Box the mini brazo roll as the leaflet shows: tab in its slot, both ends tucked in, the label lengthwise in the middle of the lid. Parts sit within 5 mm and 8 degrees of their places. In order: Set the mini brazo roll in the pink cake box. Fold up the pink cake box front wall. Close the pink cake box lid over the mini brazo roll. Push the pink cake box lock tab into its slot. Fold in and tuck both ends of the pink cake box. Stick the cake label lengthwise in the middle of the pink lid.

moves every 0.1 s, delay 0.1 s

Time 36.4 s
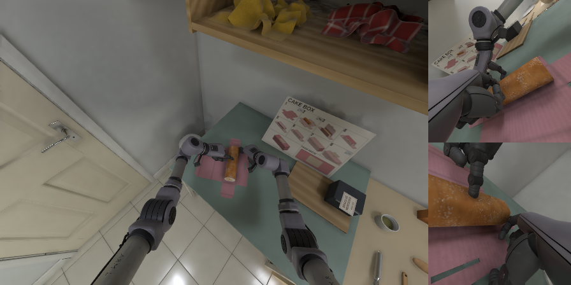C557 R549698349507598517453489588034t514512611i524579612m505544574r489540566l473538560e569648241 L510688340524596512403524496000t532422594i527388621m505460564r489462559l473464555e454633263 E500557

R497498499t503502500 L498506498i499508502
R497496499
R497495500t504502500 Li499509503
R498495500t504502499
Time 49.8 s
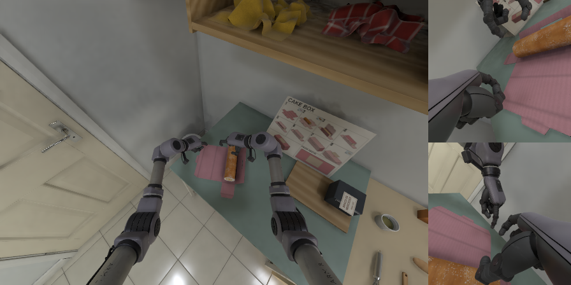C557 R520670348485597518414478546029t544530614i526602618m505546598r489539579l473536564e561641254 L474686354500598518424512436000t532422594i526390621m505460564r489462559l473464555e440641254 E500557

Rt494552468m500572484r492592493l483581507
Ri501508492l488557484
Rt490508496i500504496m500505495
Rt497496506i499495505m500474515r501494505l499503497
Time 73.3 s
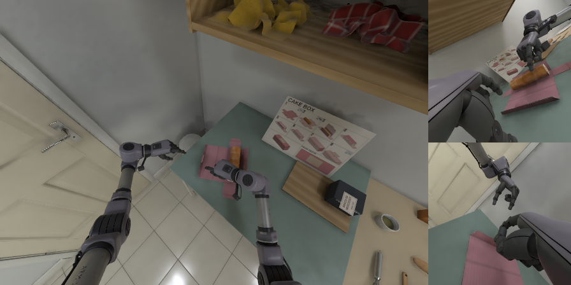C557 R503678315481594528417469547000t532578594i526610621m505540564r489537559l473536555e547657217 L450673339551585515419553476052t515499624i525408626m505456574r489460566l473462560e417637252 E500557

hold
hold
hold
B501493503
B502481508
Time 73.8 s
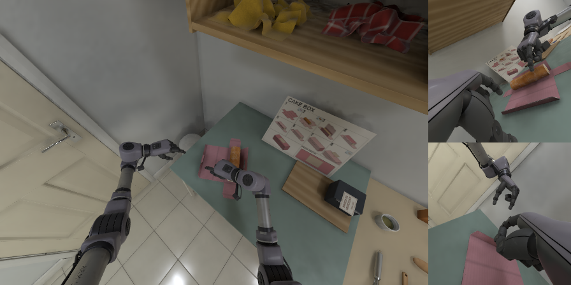C557 R503678315481594528417469547000t532578594i526610621m505540564r489537559l473536555e547657217 L450672339551585515419553475052t515499624i525408626m505456574r489460566l473462560e417637252 E500557

R503500500 L503501500 B504466513
B506454518
B507446521
B508443523
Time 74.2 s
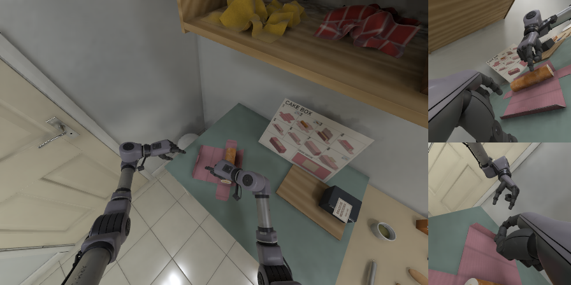C557 R508677314481594528417469547000t532578594i526610621m505540564r489537559l473536555e550657215 L455672337551585515419553475052t515499624i525408626m505456574r489460566l473462560e420637251 E500557

B508443523
B507447521
B506456518
B505467513
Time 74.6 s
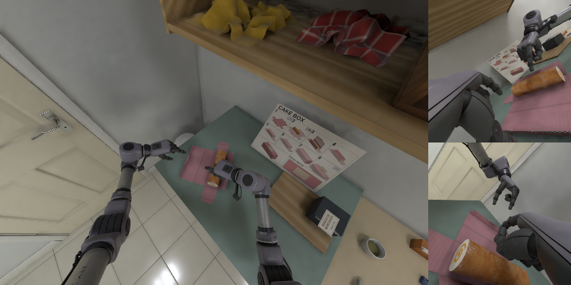C557 R507677316481594528417469546000t532578594i526610621m505540564r489537559l473536555e549656217 L453671338551585516419553475052t515499624i525408626m505456574r489460566l473462560e418636252 E500557

B503482507
hold
hold
hold
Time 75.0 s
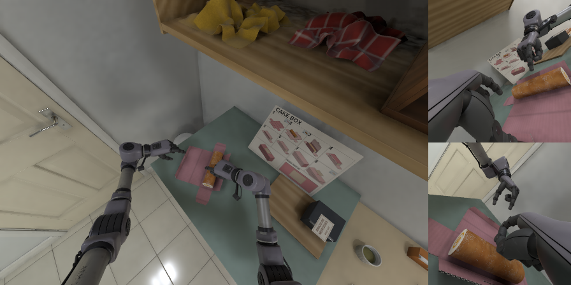C557 R504675314481594528417469547000t532578594i526610621m505540564r489537559l473536555e548654215 L450670337551585515419553475052t515499624i525408626m505456574r489460566l473462560e417634250 E500557

hold
hold
hold
hold
R505500501498500499500 L502504502
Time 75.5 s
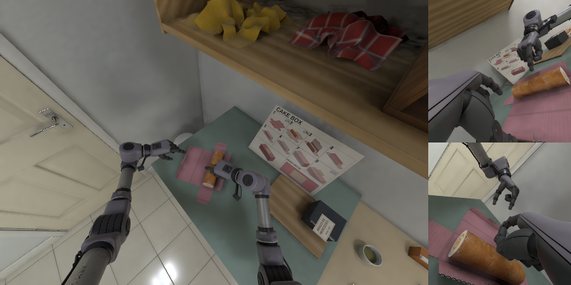C557 R504675314481594528417469547000t532578594i526610621m505540564r489537559l473536555e548654215 L450670337551585515419553475052t515499624i525408626m505456574r489460566l473462560e418634250 E500557

R512501502496500497500 L505508504
R521501505492500494500 L509515507
R527501506489500493500 L511520509
R531501508487500492500 L513522510
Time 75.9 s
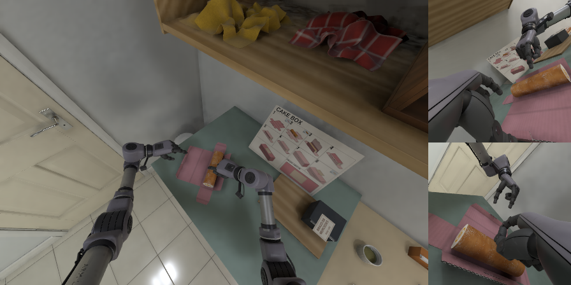C557 R509675314485597522416476549000t532578594i526610621m505540564r489537559l473536555e552654219 L452674338551585515419553475052t515499624i525408626m505456574r489460566l473462560e420633253 E500557

R531503507487500491500 L512521508500499501500
R523510505491500493500 L509517504
R514517503495500497500 L506513500
R506520501498500499500 L505509498
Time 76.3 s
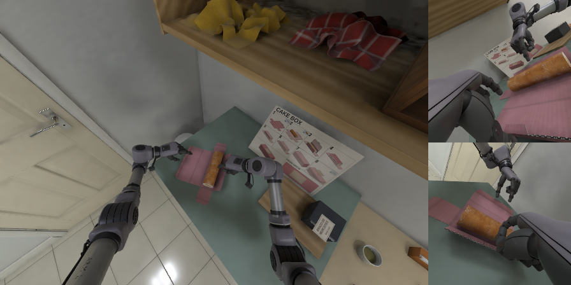C557 R522678317497600505414495551000t532578594i526610621m505540564r489537559l473536555e561651229 L458683341551585515419553475052t515499624i525408626m505456574r489460566l473462560e424630259 E500557

R502520500 L507506498
R499517500 L507504498
R498511500 L505502499
R496505502 L502500500
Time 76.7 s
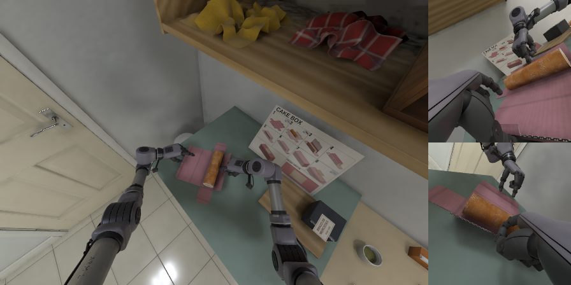C557 R524686317498600503414497551000t532578594i526610621m505540564r489537559l473536555e561651229 L460686341550585516419553474052t515499624i525408626m505456574r489460566l473462560e426630259 E500557

R495501502
R495499501
R495500501i500500501 Lt501499501
R496501501
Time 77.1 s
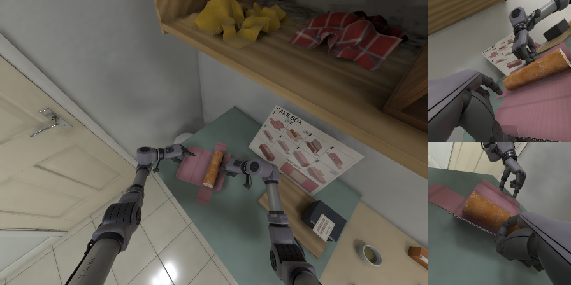C557 R522687317498600503414496551000t532578594i526609621m505540564r489537559l473536555e560651229 L461686341550585516419553474053t514500624i525408626m505456574r489460566l473462560e426631258 E500557

R497501501i500502500
R498501501
R498500501
Ri500503499 L501500500t501498500
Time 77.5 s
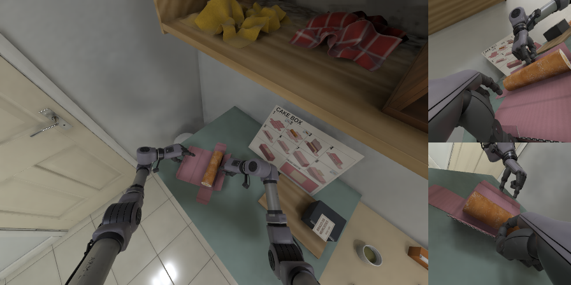C557 R520688318498600503414496551000t532578594i526608623m505540564r489537559l473536555e559651230 L461686341550585516419553474053t515501625i525408626m505456574r489460566l473462560e426631258 E500557

hold
R500500500i500503498
Ri500503498
Ri500503498 L500500500t501498500
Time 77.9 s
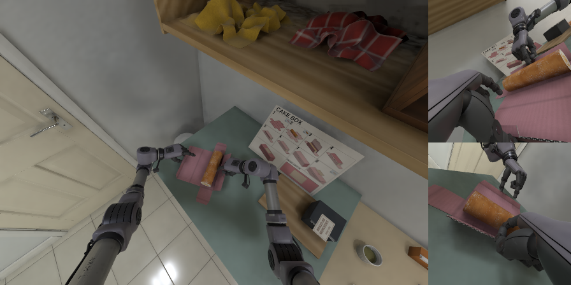C557 R520688318498600503414496551000t532578594i526609622m505540564r489537559l473536555e558651230 L461686341550585516419553474053t515500624i525408626m505456574r489460566l473462560e426631258 E500557

R502497499 L499500499
R503492498 L498500499
R501485495504500503500 L496500498
R495481493509499506500i500499501 L494500497
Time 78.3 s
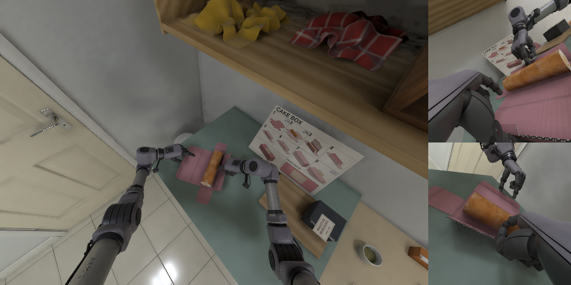C557 R521686318498600503414496551000t532578594i527612620m505540564r489537559l473536555e559651229 L461686340550585516419553475052t515499624i525408626m505456574r489460566l473462560e426631258 E500557

R486489489511499508500i500498501 L494501495t500501500
R477498488513500509500 L495500495
R475506488512500508500 L496499494
R478509490510500507500 L497500493
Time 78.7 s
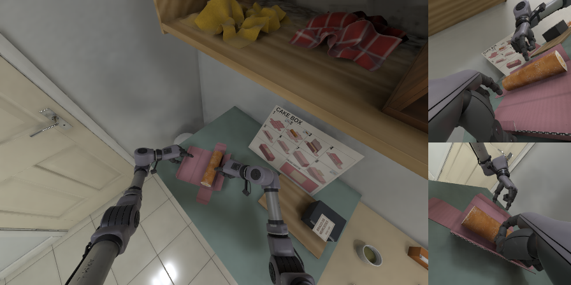C557 R515681314487597519415479549000t532578594i526610621m505540564r489537559l473536555e557654219 L458686339550585516419553474052t515499624i525408626m505456574r489460566l473462560e425632256 E500557

R488512494506500504500 L498501492
R496515496 L498500493
R500511497 L498500494
R501508498 L499499495
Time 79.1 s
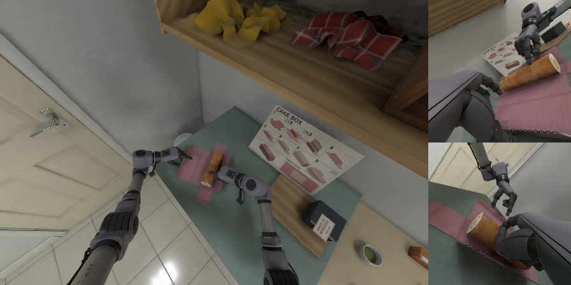C557 R509686311480594529417469546000t532578594i527611621m505540564r489537559l473536555e553655212 L457686335550585516419553474052t515500624i525408626m505456574r489460566l473462560e423636252 E500557

R501507498 L502501495
L506500497
R500505498 L508496498
L507492497
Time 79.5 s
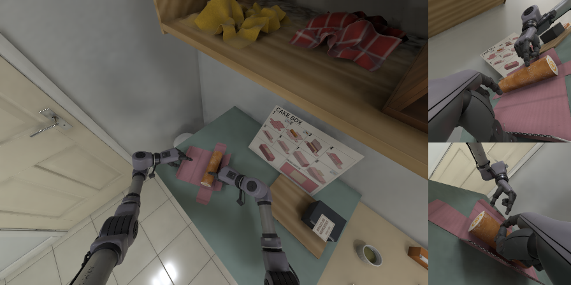C557 R509687311479593529418467546000t532578594i527614619m505540564r489537559l473536555e553655211 L458686334550585516419553474052t515500624i525408626m505456574r489460566l473462560e423638249 E500557

L505489497
Ri499495503 L505486498
Ri499494503 L505483498t501497501
Ri499492503 L507478497
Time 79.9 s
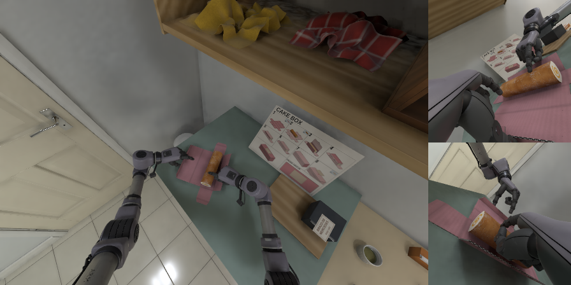C557 R509687311479593529418467546000t532578594i527615619m505540564r489537559l473536555e553655210 L461681333550585516419552474054t514502624i525408626m505456574r489460566l473462560e424639246 E500557

Ri499492504 L510477496t501496501
Ri499491504 L512477495
L511481496t501496500
Ri499492503 L508486497t502495500
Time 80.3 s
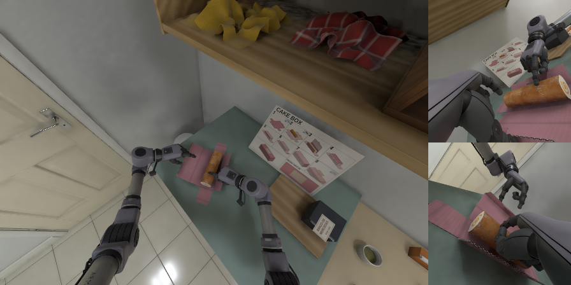C557 R509686311479593530418467546000t532578594i527614620m505540564r489537559l473536555e553655210 L464671332550585516419552474054t514501624i525408626m505456574r489460566l473462560e424641243 E500557

Ri499492503 L504493498
hold
hold
Ri499492503 L503498499
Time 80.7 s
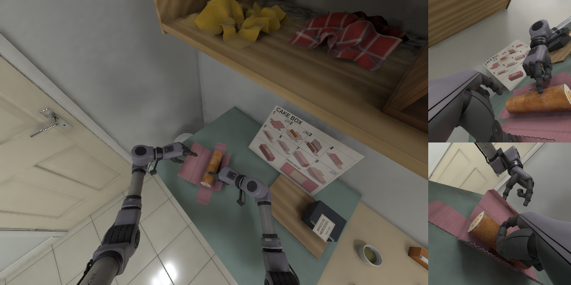C557 R509686311479593530418466546000t532578594i527613621m505540564r489537559l473536555e553655210 L467667331550585516419552474052t515499624i525408626m505456574r489460566l473462560e425642243 E500557

Ri499491503 L505495498
L505495497
L503497498t501496500i500501500
Ri499490503 L499503500500500502500i500503500
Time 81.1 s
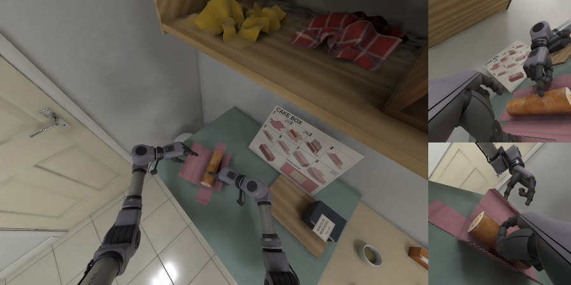C557 R509686311479593530418466546000t532578594i527612621m505540564r489537559l473536555e553655210 L468665330550585516419553475052t515499624i525408626m505456574r489460566l473462560e425642242 E500557

Ri499489503 L494509502500500504500t501488501i499511501m500500498r500500498l500500498
Ri499488503 L489516503499499507500t501474499i498524499m500500497r500500497
Ri499488503 L485522504498499509500t501471496i498526497m500500497r500500497l500500497
L484525505498499510500t503468492i498528493m500500497r500500497
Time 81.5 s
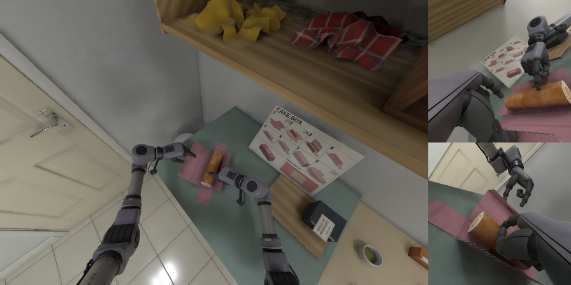C557 R509686311478593530418466546000t532578594i527611621m505540564r489537559l473536555e553655210 L465669331544588515416547474035t515489625i523421626m505456572r489459564l473462558e424642243 E500557

Ri499488503 L485528506498499511500t503479493i499516495m500500497r500500497l500500498
Ri499489503 L489530504499499507500t502490496i500504499m500500497r500500497l500500498
L492533502t501503500i501492503m500500497r500499497l500500498
L500528499t500510502i501487504m500500497l500499498
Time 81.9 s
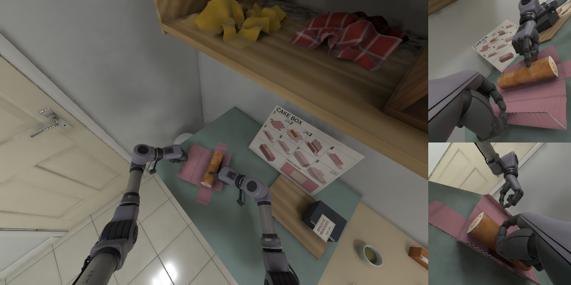C557 R508686311478593530418466546000t532578594i526610620m505540564r489537559l473536555e553655210 L458681334532594513410534472000t516464619i521446621m505456568r489459560l473462555e423640246 E500557

Ri499490504 L507522497t500514503i501484503r500499499
L511514495t500512502i501487502m500499500r500500501l500499500
Ri499489504 L510507495i501493501m500500502
Ri499488504 L507504496t502507501i501493501r500500502l500500501
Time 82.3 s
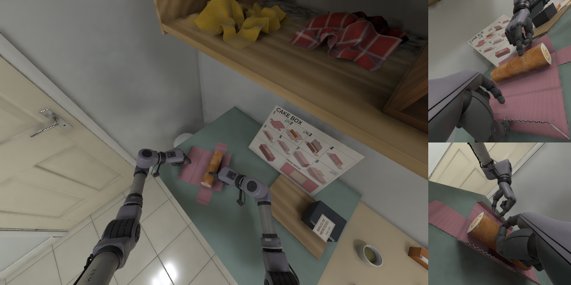C557 R509686311478593530418466546000t532578594i527611621m505540564r489537559l473536555e553655210 L459690334532594514410534472021t513478621i523428625m505456566r488458558l473461554e425640246 E500557

Lt503507501i501492500m500500502r500501502l500500502
Li501494500m500500502r500501502l500501502
Lm500500502r500501502
L501502497
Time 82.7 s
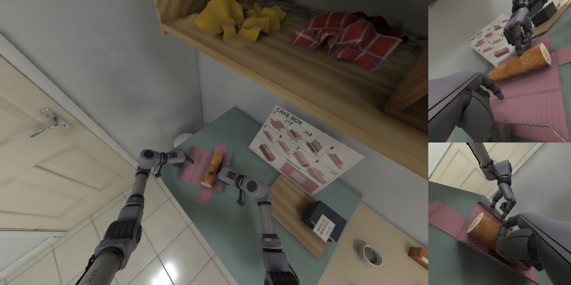C557 R509686311478593530418466546000t532578594i526610621m505540564r489537559l473536555e553655210 L461690333531594514410534472033t513486622i524419626m505456569r489459561l473462556e426640246 E500557

Lm500500501r500500501l500500501
Lt503501500
hold
hold
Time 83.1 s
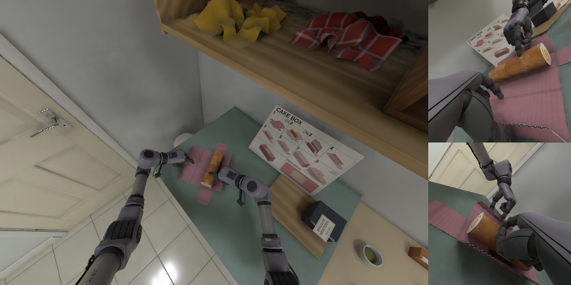C557 R508686311478593530418466546000t532578594i526610621m505540564r489537559l473536555e553655210 L460690333531594514410534472034t512487622i524418626m505456570r489460562l473462557e426640246 E500557

hold
Ri499489503
hold
hold
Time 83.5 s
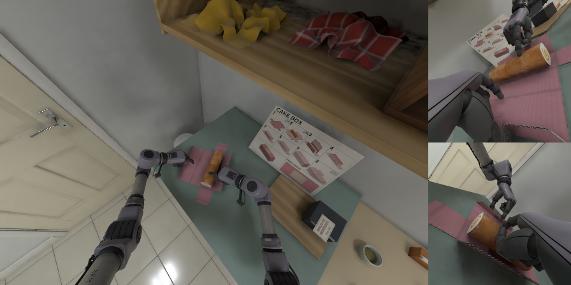C557 R508686311478593530418466546000t532578594i526610621m505540564r489537559l473536555e553655210 L460690333531594514410534472035t512488622i524418626m505456570r489460563l473462557e426640246 E500557

Ri499490504
hold
hold
Ri499490503
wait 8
Ri499490502
hold
hold
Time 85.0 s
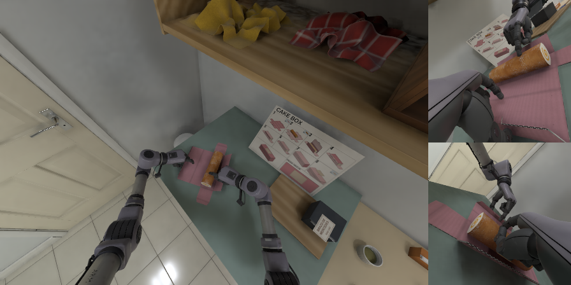C557 R509686311478593530418466546000t532578594i526610621m505540564r489537559l473536555e553655210 L460690333531594514410534472035t512488622i524418626m505456570r489460563l473462557e426640246 E500557

hold
hold
hold
Ri499490504
hold
Ri499489504
hold
hold
Ri499490503
hold
hold
hold
hold
hold
hold
hold
hold
hold
hold
hold
hold
hold
hold
hold
hold
hold
hold
Ri499491503
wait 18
L499501498
L496500499l500500499
L494498501
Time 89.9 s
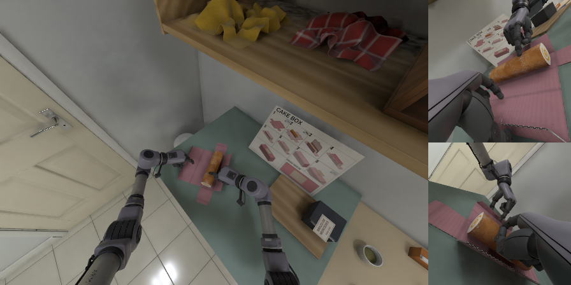C557 R509686311478593530418466546000t532578594i526610621m505540564r489537559l473536555e553655210 L460690333531594514410534472035t513488622i524418626m505456570r489460563l473462557e426640246 E500557

Ri499490504 L493496502500500499500t502499500r500500499
L494494501501501494500t500501501i500498500m500500501r500500501l500500501
L495493500502501488500t500507502i501494500m500500503r500500502l500500502
L496493500502501486500t500511502i501490500m500500504r500500504l500500503
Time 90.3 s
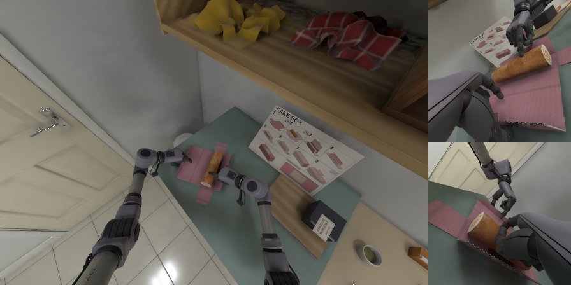C557 R509686311478593530418466546000t532578594i527611621m505540564r489537559l473536555e553655210 L458688334535593514412538473035t515488622i524418626m505456570r489460562l473462556e424639247 E500557

Ri499489503 L499494500502501488500t500510501
L503497499501501493500
L506500497t500502500
Ri499490503 L507497497
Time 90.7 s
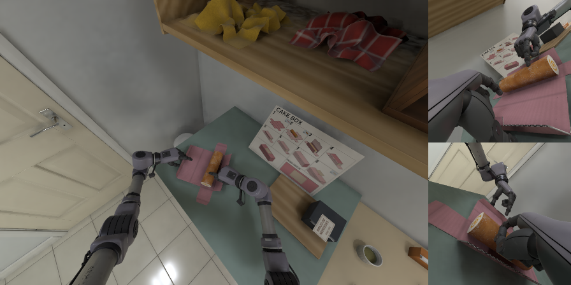C557 R509686311478593530418466546000t532578594i526610621m505540564r489537559l473536555e553655210 L458685334551585516419553475052t515500624i525408626m505456574r489460566l473462559e424637250 E500557

L506493497
L505490497
L504488498
Ri499489503 L504485498
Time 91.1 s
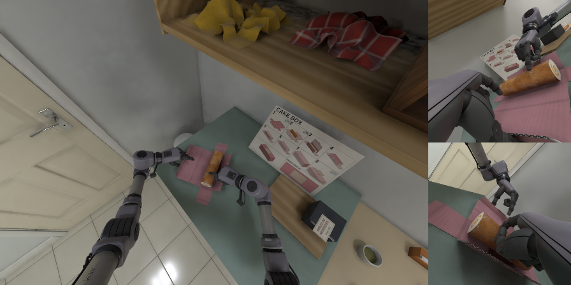C557 R509686311478593530418466546000t532578594i527611621m505540564r489537559l473536555e553655210 L460682333550585516419553475053t514501624i525408626m505456574r489460566l473462559e424639247 E500557

L506482497t501498501
L509479496
L511479495
L513480495t501497500
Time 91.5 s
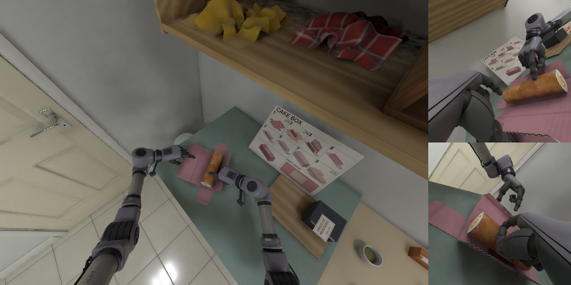C557 R509686311478593530418466546000t532578594i526610621m505540564r489537559l473536555e553655210 L463674332550585516419553475054t514501624i525408626m505456574r489460566l473462559e424641245 E500557

L513480495
L511483496t502496500
L508489497500500500500t502497500i500501500
L499497500499500503500t501497500
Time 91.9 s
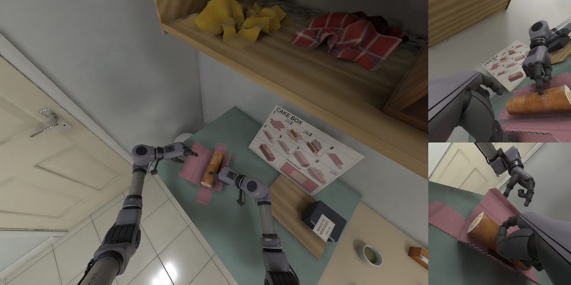C557 R509686311478593530418466546000t532578594i526610621m505540564r489537559l473536555e553655210 L468666331550585516419553475053t514501624i525408626m505456574r489460566l473462559e425642243 E500557

L489504503499499507500t501496500i500501500
Ri499489504 L479510507498499511500t500495500i500503500
L474514508498499514500t500490501i499509501m500500498r500500498l500500499
L476519508499499510500t500490500i499510500m500500497r500500497l500500498
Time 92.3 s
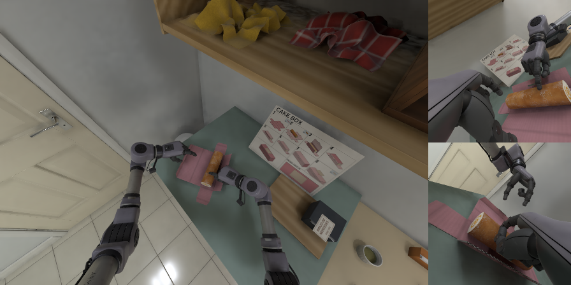C557 R509686311478593530418466546000t532578594i527611621m505540564r489537559l473536555e553655210 L464667332541590514414544474048t515497624i524410626m505456574r489460566l473462559e423641244 E500557

L482525505499499505500t500501498i500499498m500500501r500500501l500501501
L487526503t500502493i500498493r500500502
L490526503500500501500t500502493i500499493m500500502
L495528501t500498493i500502493
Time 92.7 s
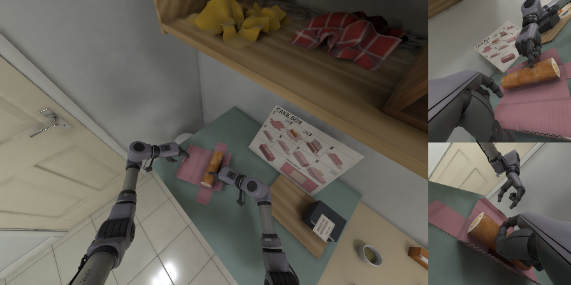C557 R509686311478593530418466546000t532578594i527611621m505540564r489537559l473536555e553655210 L455677335532594513410535472041t515492622i524415623m505456574r489460566l473463559e421638247 E500557

Ri499488503 L501528499t500496493i500504493
L504522498t500496499i500503500
L504515498t500487498i499512498m500500497r500500498l500499498
L502508498t500499499i500501499m500500499r500501500l500499500
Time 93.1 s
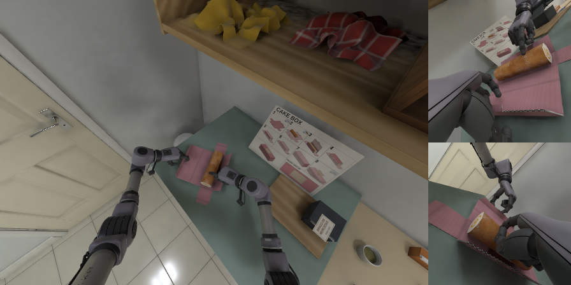C557 R509686311478593530418466546000t532578594i526610621m505540564r489537559l473536555e553655210 L454688335532594513410535472035t515488614i524419615m505456574r489460566l473463560e423637249 E500557

Lt501493498i500507497m500500499r500500498l500500499
Lt501487497i499512496m500500497r500500497l500500497
Lt500505498i501496498m500500501r500500501l500500501
Ri499489504 Lt500504498i501496498m500500501r500500501l500500501
